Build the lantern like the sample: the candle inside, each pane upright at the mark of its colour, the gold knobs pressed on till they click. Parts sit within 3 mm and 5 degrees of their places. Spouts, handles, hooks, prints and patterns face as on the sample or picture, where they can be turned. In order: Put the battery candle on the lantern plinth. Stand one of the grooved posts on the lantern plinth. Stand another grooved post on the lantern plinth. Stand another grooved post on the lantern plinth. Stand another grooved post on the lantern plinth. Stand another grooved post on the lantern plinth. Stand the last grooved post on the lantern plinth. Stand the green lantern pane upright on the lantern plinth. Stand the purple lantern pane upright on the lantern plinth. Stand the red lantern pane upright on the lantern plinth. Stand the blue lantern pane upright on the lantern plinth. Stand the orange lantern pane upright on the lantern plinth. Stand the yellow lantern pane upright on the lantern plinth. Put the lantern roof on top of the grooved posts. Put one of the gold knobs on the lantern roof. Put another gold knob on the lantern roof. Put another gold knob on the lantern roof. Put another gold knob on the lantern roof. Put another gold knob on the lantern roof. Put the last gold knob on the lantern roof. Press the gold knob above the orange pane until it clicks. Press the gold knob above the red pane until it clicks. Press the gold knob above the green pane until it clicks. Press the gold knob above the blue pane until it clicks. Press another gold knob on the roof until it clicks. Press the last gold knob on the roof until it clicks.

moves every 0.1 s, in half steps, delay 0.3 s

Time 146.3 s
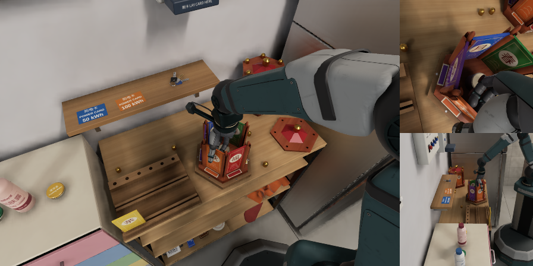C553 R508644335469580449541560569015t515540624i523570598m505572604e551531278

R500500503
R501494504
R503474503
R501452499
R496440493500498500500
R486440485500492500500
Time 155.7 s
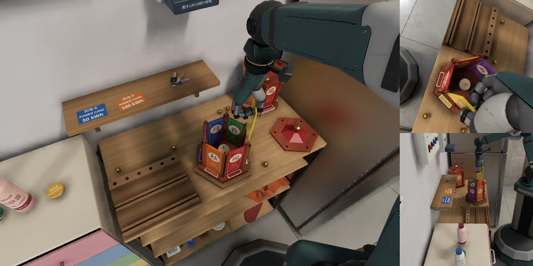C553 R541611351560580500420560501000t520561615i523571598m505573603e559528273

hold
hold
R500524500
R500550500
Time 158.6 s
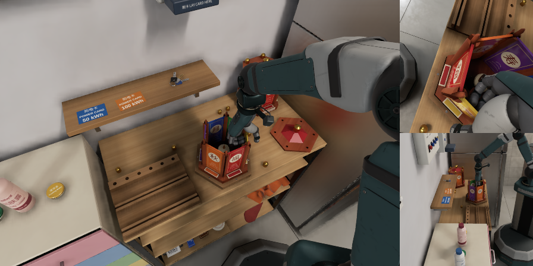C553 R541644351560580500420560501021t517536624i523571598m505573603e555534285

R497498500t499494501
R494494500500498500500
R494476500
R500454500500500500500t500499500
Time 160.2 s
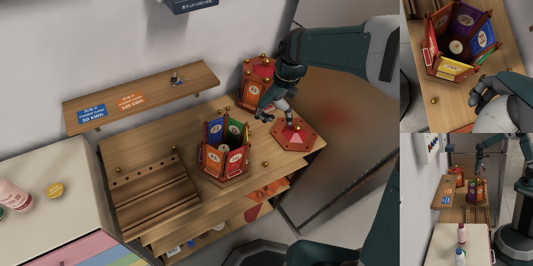C553 R561628356550581468434559546032t515525625i523571598m505573603e563531281

R557546540504558502500
R557550540504558502500
R558554544504558502500
R559558548504556502500
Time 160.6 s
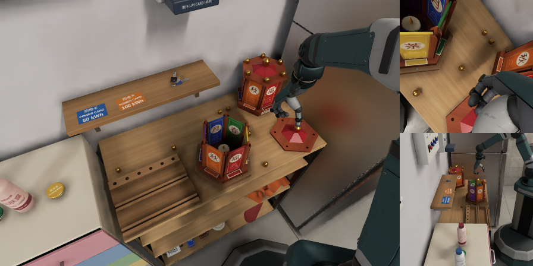C553 R573636363531582453459557571032t515525625i523571598m505573603e568535290

R561564550504552502500
R558564547504548502500
R547554538504534502500
R532538528503520500500
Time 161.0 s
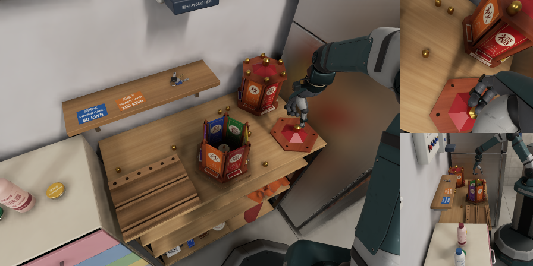C553 R584648373509584446490555583032t515525625i523571598m505573603e574542300

R517520515503508500500
hold
R500500500
R499498499500500500500
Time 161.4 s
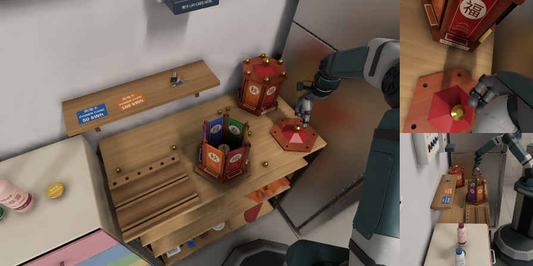C553 R592658380496584447509554584032t515525625i523571598m505573603e580551309

hold
R500502500
R497516500
R494530503
R496538501
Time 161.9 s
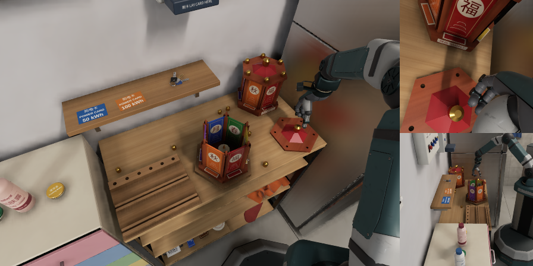C553 R593658380496585447509553584032t515525625i523571598m505573603e580551309

R497540500
R499536496
R499526496
R499514496
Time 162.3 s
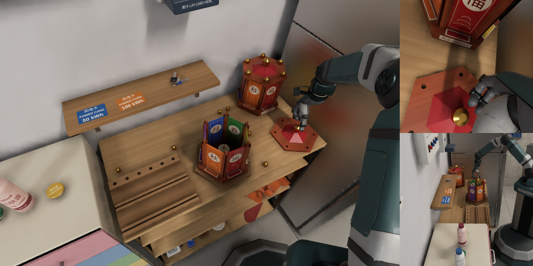C553 R592664380496585447509553584032t515525625i523571598m505573603e580554311

hold
hold
hold
Rt499511500
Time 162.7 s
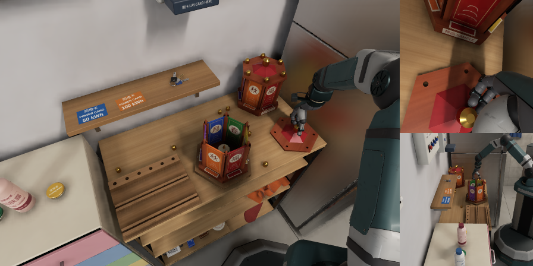C553 R592669379496585447509553584032t515525625i523571598m505573603e581556313

Rt500516498
Rt501517497
Rt503518495
Rt503517495
Rt504518493
Rt503518493
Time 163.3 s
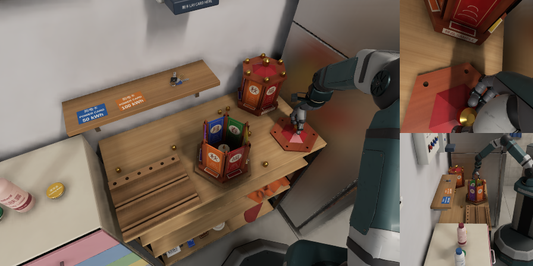C553 R592669379496585447509553584018t515539623i523571598m505573603e581556313

Rt503518492m500498500
Ri500497500
hold
hold
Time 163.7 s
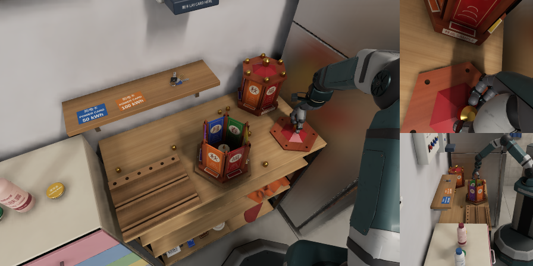C553 R592668379496585447509553584015t517544623i523573597m505575603e581556313

R499480499500498500500
R493456496
R478430494500496500500
R461414488500492500500
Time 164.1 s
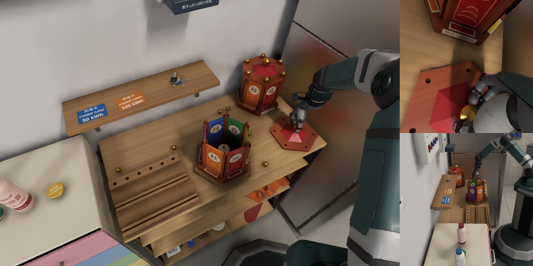C553 R592668380496585447509553584015t517544623i524574597m504575603e581556313

R448408483500490500500
R441408479500490500500
R437410477500488500500
R433412475500486500500
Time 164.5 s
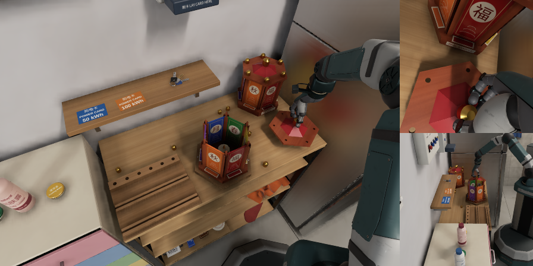C553 R587656378497585447506553585015t518545623i524574598m504575604e578549307

R427416472499484501500
R423422468497484500500
R419428467499484501500
R413436464500482500500
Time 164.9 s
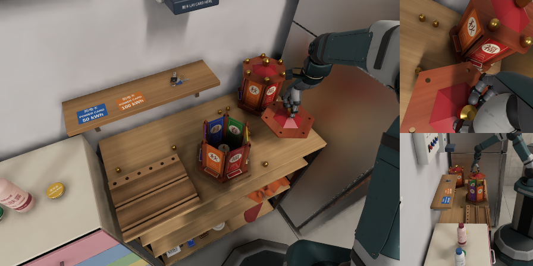C553 R575637374502585448498552585015t518545623i524574598m504575604e571539296

R408446461500478500500
R404456459500476500500
R399468458500476500500
R397480455500476500500
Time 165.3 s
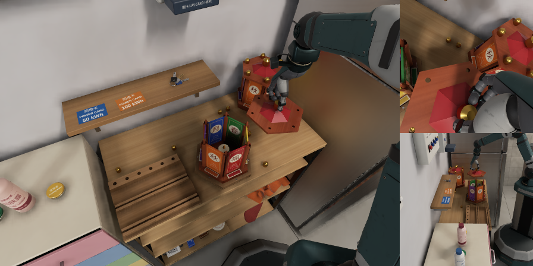C553 R559622367509585448488552584015t518545623i524574598m504575604e565533286

R398496453497474500500
R405508458499476499500
R425516467500480500500
R447516476500488500500
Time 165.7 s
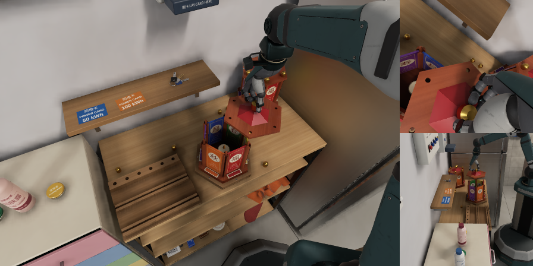C553 R539615358518585451473552581015t518545623i524574598m504575604e560530278

R472510488500494500500
R489504497
hold
hold
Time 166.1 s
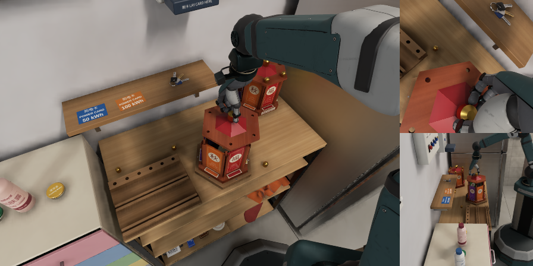C553 R523618351525585454462553576015t518545623i524574598m504575604e556530276

hold
R500504500
R500508500
R499510499501500501500
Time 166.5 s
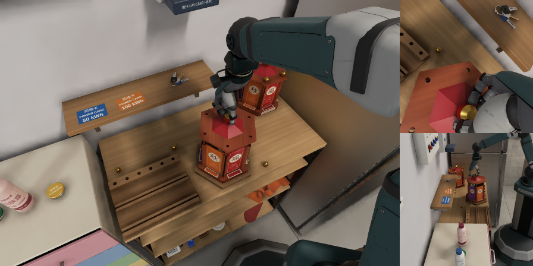C553 R522618350525585454461553576015t518545623i524574598m504575604e556530277

R499512499
R499512499
R500510500
R500510500
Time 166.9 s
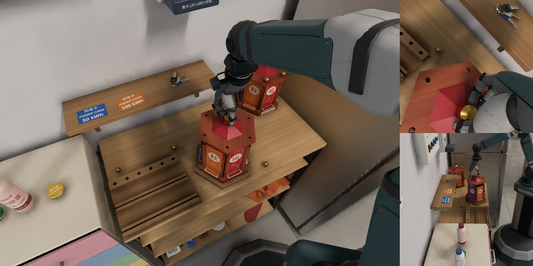C553 R522620350525585454461552576015t518545623i524574598m504575604e555530277

R500510500
R497512500
R497512500
R499512499
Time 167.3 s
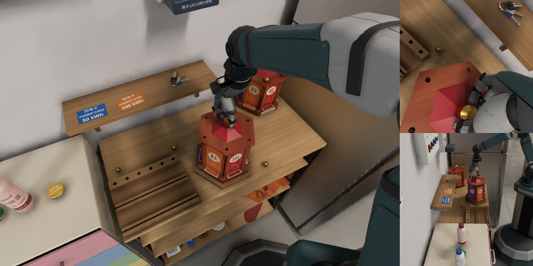C553 R522622350525585454461552576015t518545623i524574598m504575604e555530277

R500510500
R500510500
R500508500
hold
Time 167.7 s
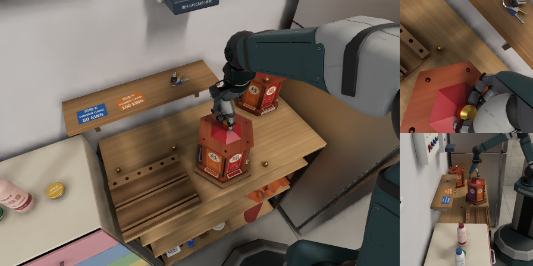C553 R521625350525585454461552576015t518545623i524574598m504575604e555531278

hold
Rt498489502i500499500m500499500
Rt500489501
Rt502490501m500501500
Rt500489500i500501500m500501500
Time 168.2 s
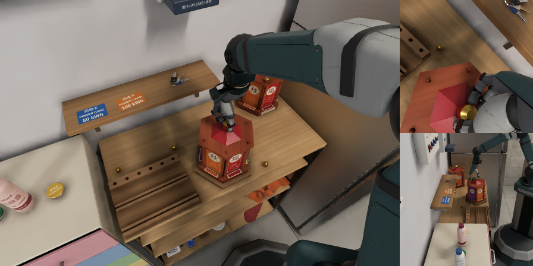C553 R521626350525585454461552576015t518545623i524574598m504575603e554531279

Rt498489500
Rt498493500
hold
Rt499500501
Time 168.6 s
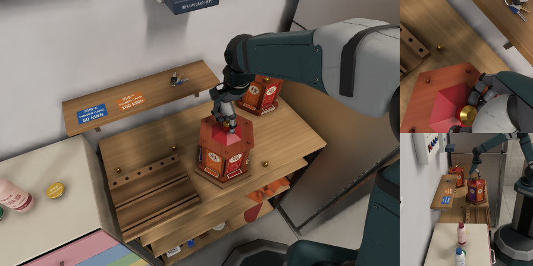C553 R521626350525585454461552576027t518532624i524573598m504575603e554531279

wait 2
R497498503500498500500
R497494506
R498476504
R500456500
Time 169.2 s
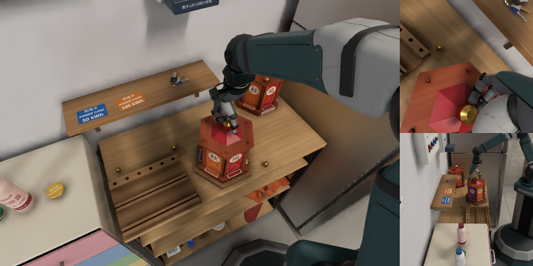C553 R521626350525585454461552576034t516526625i524574598m504575603e554531279

R500448500499494499500
R499450501499486499500
R501460504497478497500
R503466506496472496500
